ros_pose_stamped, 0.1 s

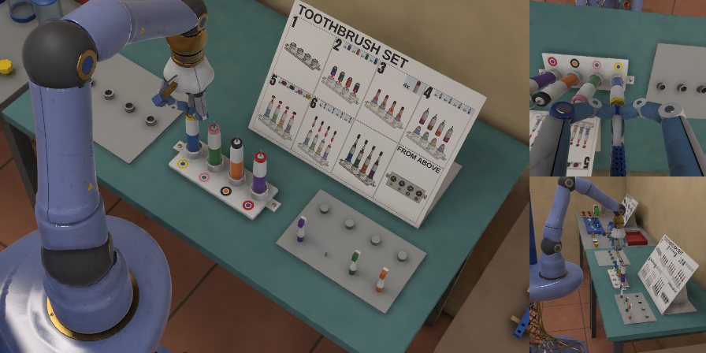R 447 88 1003, 0 0 -100, 43 90 0, 7, tips 0 -12 132, 9 5 132, -9 5 132. Base. Camera -285 -560 2186, 48 31 -82, 58 -81 4
pose: {position: {x: 0.4474, y: 0.0882, z: 1.0027}, orientation: {x: -0.223, y: -0.975, z: -0.001, w: 0.001}}
gripper: {position: 0.0065}
thumb: {thumb_x: 0.0000, thumb_y: -0.0120, thumb_z: 0.1319}
index: {index_x: 0.0094, index_y: 0.0055, index_z: 0.1320}
middle: {middle_x: -0.0095, middle_y: 0.0054, middle_z: 0.1324}
base: {forward: 0.0000, left: 0.0000, turn_left: 0.000}

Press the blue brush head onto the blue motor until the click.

pose: {position: {x: 0.4465, y: 0.0876, z: 0.9943}, orientation: {x: -0.223, y: -0.975, z: -0.001, w: 0.001}}
gripper: {position: 0.0000}
thumb: {thumb_x: 0.0000, thumb_y: 0.0030, thumb_z: 0.1199}
index: {index_x: -0.0086, index_y: -0.0080, index_z: 0.1139}
middle: {middle_x: 0.0095, middle_y: -0.0071, middle_z: 0.1148}
base: {forward: 0.0000, left: 0.0001, turn_left: 0.000}
